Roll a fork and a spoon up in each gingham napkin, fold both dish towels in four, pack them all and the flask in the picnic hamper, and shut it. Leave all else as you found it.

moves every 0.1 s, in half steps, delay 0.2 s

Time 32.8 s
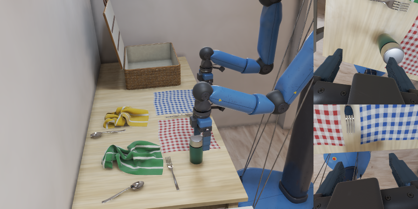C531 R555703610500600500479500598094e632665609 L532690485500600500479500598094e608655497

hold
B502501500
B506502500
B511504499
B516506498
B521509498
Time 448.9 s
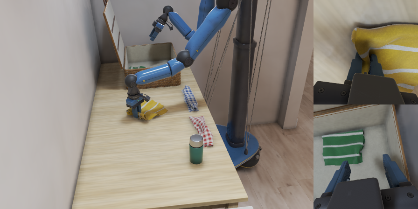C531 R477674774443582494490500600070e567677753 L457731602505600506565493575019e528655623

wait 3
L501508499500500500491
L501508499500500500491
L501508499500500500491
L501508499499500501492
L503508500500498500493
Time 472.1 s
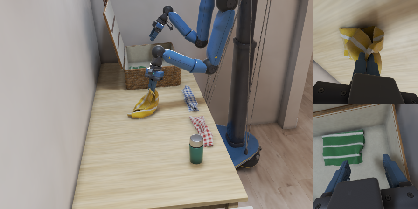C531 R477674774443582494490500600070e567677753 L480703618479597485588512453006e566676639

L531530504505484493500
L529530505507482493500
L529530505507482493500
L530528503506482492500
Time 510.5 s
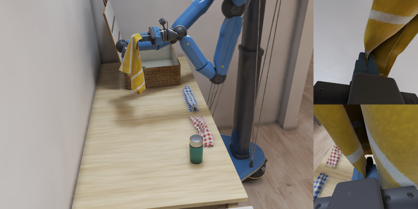C531 R465667599541547421411500454007e511642682 L462614598402500482517528405006e570677609

hold
hold
hold
hold
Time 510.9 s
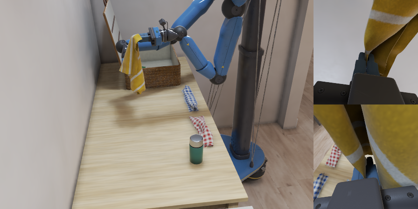C531 R465668598541547421411500454007e512642682 L462614597402500482517528405006e570677608

hold
hold
hold
hold
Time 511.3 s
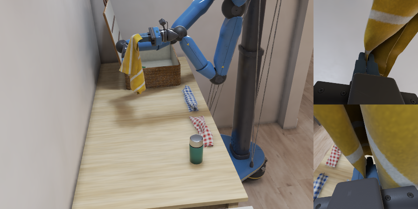C531 R465668598541547421411500454007e512642682 L462614597402500482517528405006e570677608

hold
hold
hold
hold
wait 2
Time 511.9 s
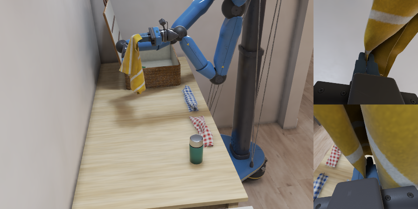C531 R465667598541547421411500454007e512642682 L462614597402500482517528405006e570677608

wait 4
R499504514500504506500 L500508500506496497500
R497508532498510513500 L501518499510492493500
R498514551498516518500 L503526500516488491500
R500514559498518521500 L504530499520484490500
R502514561498520524500 L504534499522482488500
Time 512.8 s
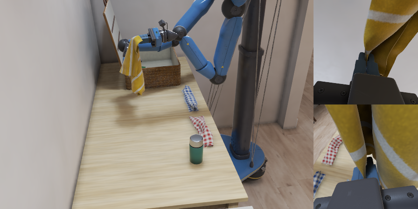C531 R464669603533549419409494459007e515647685 L462617597402504479522532408006e570677609

R500512559498520524500 L506536497520482487500
R501514557498520524500 L506536497520482487500
R503512554498520524500 L506536497522484488500
R505510550498520524500 L506536497522484488500
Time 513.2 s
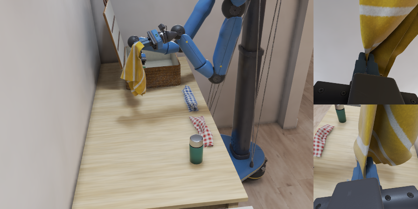C531 R464672617511552415407477473007e527661695 L463625597407517467537543418006e569676610

R507508546496520522500 L506536497520482487500
R510508543495520524500 L509536498520482487500
R511508539498520524500 L509536498522484488500
R514506533501520521500 L509536498522486488500
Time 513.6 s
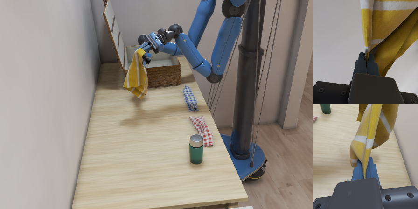C531 R466674628486549414410457490007e545672705 L465635596415534459553553433006e566676612

R516504529505520517500 L509536498522488488500
R519506526511522509500 L510536499525492488500
R520506525518524502500 L511538500525498488500
R522506524521524499500 L514538501526500490500
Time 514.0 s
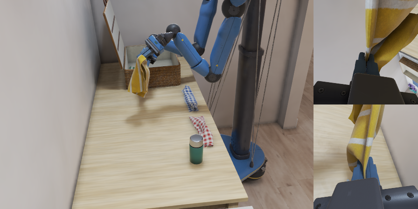C531 R469674634468549419416446501007e555675708 L466642597422546459562557446006e564675612

R525506524521522499500 L515538502526500490500
R526504525521522499500 L520540504526500490500
R527502524520524498500 L521540505526502490500
R529500522520524498500 L522538507526502490500
